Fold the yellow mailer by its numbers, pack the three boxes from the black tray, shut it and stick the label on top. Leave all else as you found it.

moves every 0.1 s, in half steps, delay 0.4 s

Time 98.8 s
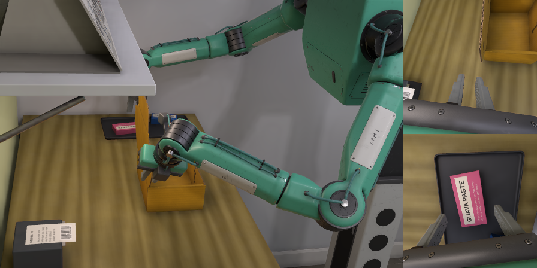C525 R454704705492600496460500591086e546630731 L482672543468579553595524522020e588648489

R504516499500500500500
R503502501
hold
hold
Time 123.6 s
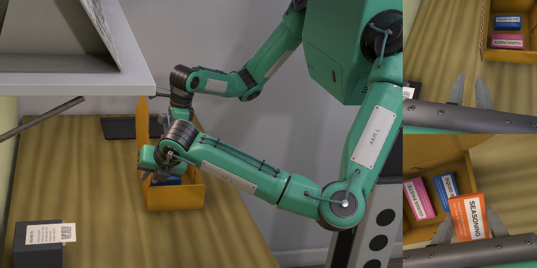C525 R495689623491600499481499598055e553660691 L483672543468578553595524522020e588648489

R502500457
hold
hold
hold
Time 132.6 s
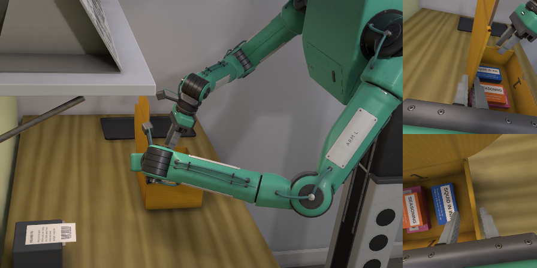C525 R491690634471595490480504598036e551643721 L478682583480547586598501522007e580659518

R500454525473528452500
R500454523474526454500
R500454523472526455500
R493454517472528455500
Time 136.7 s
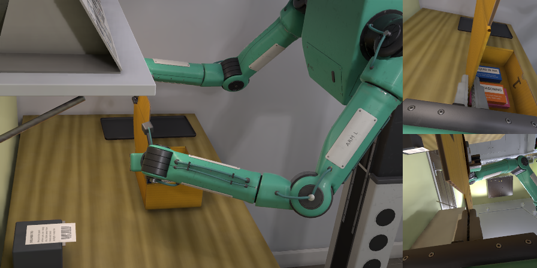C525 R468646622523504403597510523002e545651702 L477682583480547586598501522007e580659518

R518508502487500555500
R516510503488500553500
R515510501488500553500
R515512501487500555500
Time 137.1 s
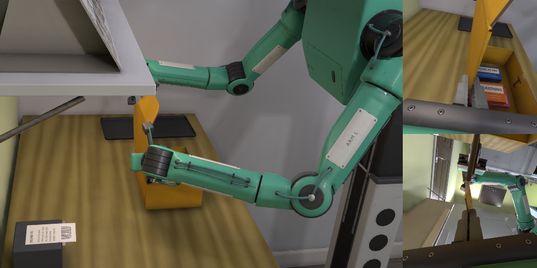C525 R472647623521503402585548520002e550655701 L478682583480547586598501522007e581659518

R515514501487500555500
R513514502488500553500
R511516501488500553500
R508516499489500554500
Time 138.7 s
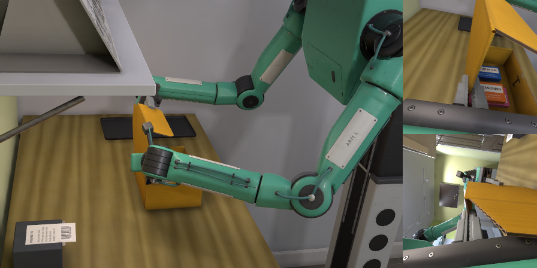C525 R476658624520498402471595492002e558663691 L478682583480548586598501522007e580659518

R504480499515500446500
R502480499515500446500
R499478503513498447500
R492478520512498449500 L504498499502498499500
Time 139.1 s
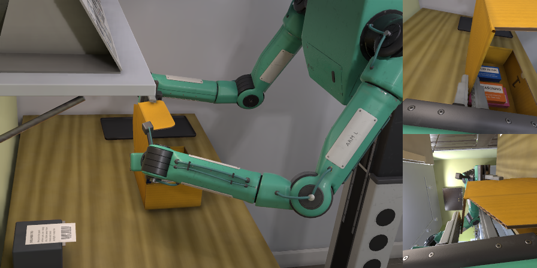C525 R477656624519499402497600499041e559662693 L478682583480548586598501522007e580659518

R486484539513500451480
R481490549518506454500
R478496548524510460500
R478504546531512468500
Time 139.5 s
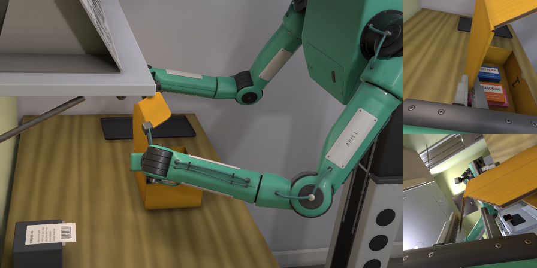C525 R476652626520501402537593509041e556659698 L478682583480547586597501522007e581659518

R477510544539516472500
R477514544541518473500 L502498499
R477514544540516474500
R475514545540516474500
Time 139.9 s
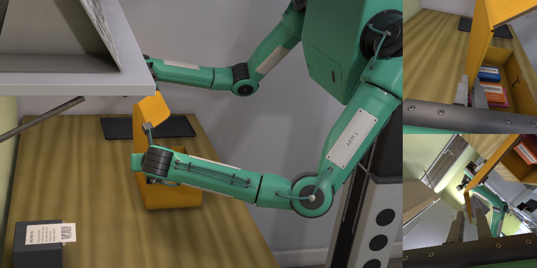C525 R471651637515513402564574520021e554654707 L478682583480547586597501523007e581659518

R471520539541518473500
R463544517546524480500
R456572494551530489500
R452586483552530493500
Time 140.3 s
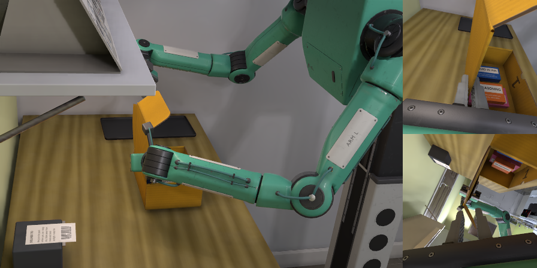C525 R465655647509540409581550530021e550645718 L478682583480547586597500523007e581659518

R452580485549528494500
R471546491528518497500
R492512496510508499500
R504498501503502501500
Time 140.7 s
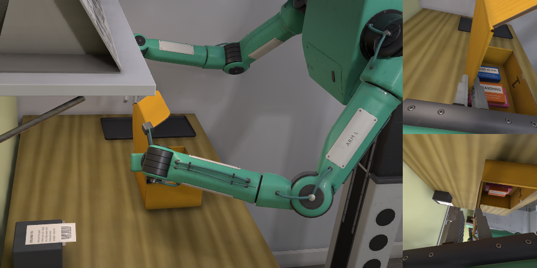C525 R455669648498570428592529526021e544640718 L478682583480547586597500523007e581659518

hold
hold
R501512478499496492500
R501526460500494483500
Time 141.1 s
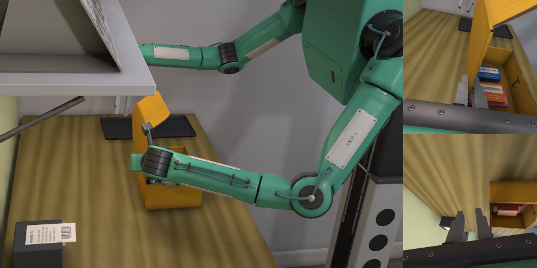C525 R451676647494579439595524522021e541640715 L477682583480547586597500523007e581659518

R510536448502494480500
R523538450501498478520
R543530472496500476500
R559516494490498476532e513510502
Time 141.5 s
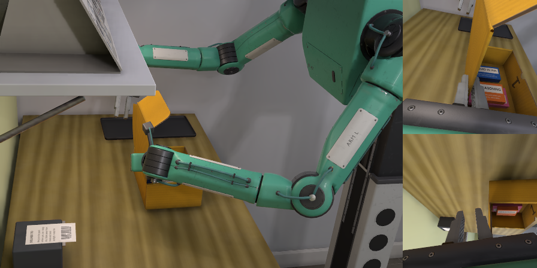C525 R451679643500579438595518524021e537640711 L478682583480547586597501523007e581659518

R561504486481498481500
R553494465475500488504
R539488447471500491500
R528486435468500492484
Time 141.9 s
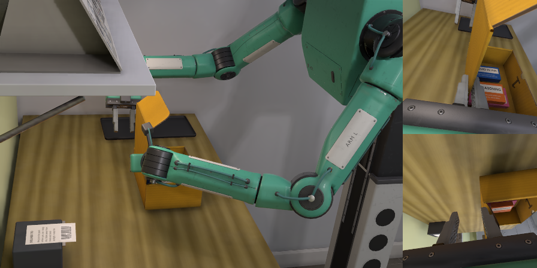C525 R458685637515575436597502525062e537643706 L478682583480547586598500522007e581659518

R516484431468500492500
R508484432472500493474
R501486449482500496500
R500488470494500500480
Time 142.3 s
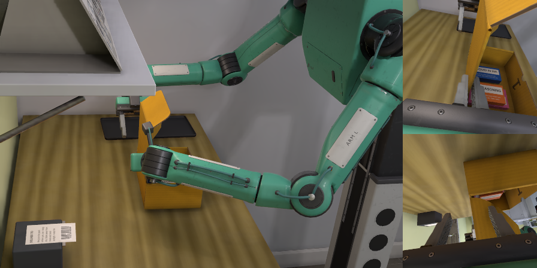C525 R467684628521559422597500525050e543648703 L478682582481547586598500522007e581659518

R502492489
R504494494
hold
hold
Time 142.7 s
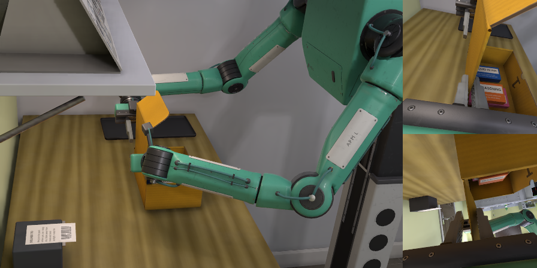C525 R467682617523547415597500526009e542651696 L477682582479547586597501523007e581659518

hold
R502496495497502499515 L504498505500500500517
hold
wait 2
R504496511500502500528 L507498489500500500528
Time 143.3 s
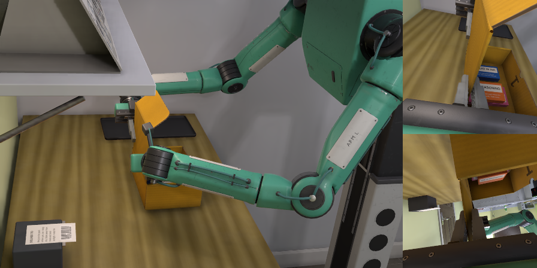C525 R467682617524548415596500527009e542651696 L478682582479547586597501523007e581659518

R503494535 L519494470
R501492552501500502510 L526490457500500500510
R497486554 L524486454
R490484552 L520484453
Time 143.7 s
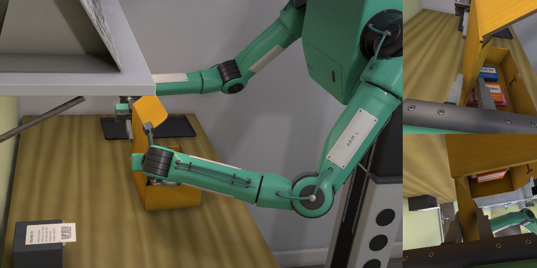C525 R468682617523547415597500526035e543651697 L478682583480547586597501523035e581659517

R487482553 L517484452
R490488546503508490540 L520466455489498504500
R498502530506522475540 L528434465470492510500
R501512521509532463524 L531410474457488517460
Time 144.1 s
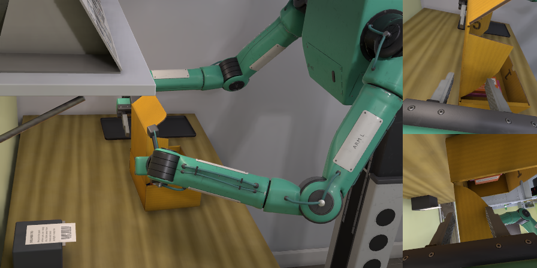C525 R467680628523547415597500526056e543649703 L482680574480547586597501523056e586659511

R502516518510536461500 L527404486453488523460
R500518519510534461500 L513408500453492524461
R498518520512534460500 L499410511456496526500
R495518516512534460500 L491422522456504526500
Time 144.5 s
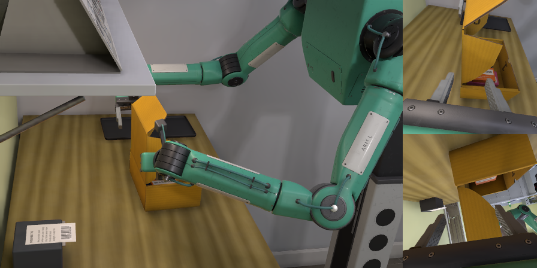C525 R465679637519547414598487515096e545648707 L487669565473558577596510526055e591656500

R490516508510536463500 L490434531458514525500
R488516502510536463500 L488444540461520522500
R490516501510534463500 L487454549465518521500
R488516502510534463500e495494504 L482470565474512515500
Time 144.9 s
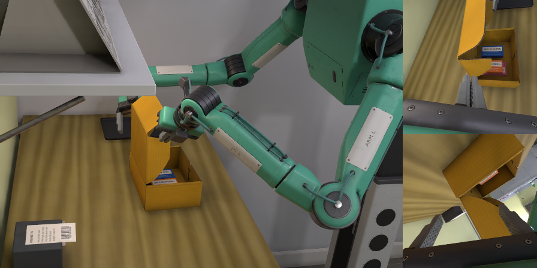C525 R464683641511549414590457487102e549649710 L489649566457574551590537523002e582649495

R488516502510536463500 L477490586486504507500e437484562
R491512503509528471500 L472502598492498503500e441490575
R498504501504514486500 L470506603494498502500e446492584
L478504577496498501500e461492566
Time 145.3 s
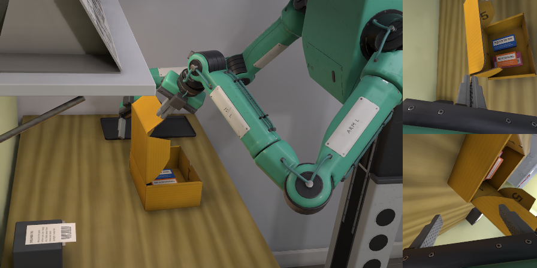C525 R461688642503554416567436462102e550649711 L485638576449579535584555498002e567642501

L493500536
L503498503501500502500
hold
R503498497
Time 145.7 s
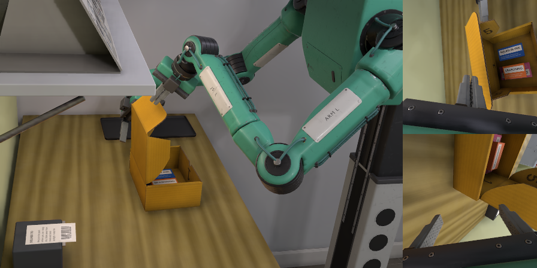C525 R459690643499557418547428449102e550649712 L478639597448580529583556495002e556640517

hold
hold
R501498502 L500496500
hold
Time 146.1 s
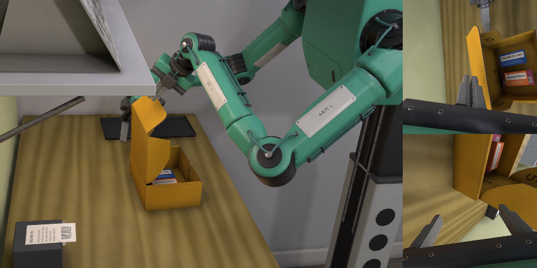C525 R460690642498557418548428449102e550649712 L478639599447580529582557495002e556640518

R502498499
hold
hold
L493516536500498500500
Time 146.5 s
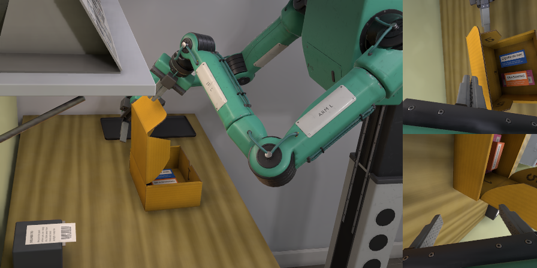C525 R459690643498557418547428449102e550649712 L478639600447580529582557495002e556639518

L487530568500494500500
L507534559
R502498499500498500504 L536532530
R504496492501494504500 L556532515e526524495
R504496488501492508500 L565536511e530526494
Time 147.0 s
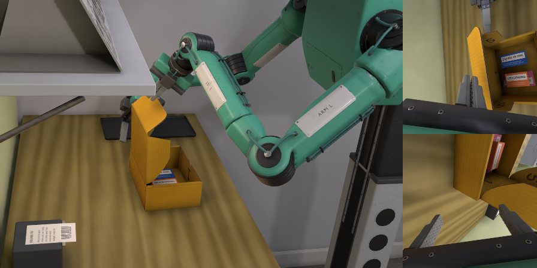C525 R459690643498557418548428449102e550649712 L476642604447580528583556496002e554640525

R504498488499490511500 L567540515e534530499
R503500490499488511500 L563542518e535532503
R501498491499488511500 L560546520e535530503
R501498491499490511500 L555552517e536528500
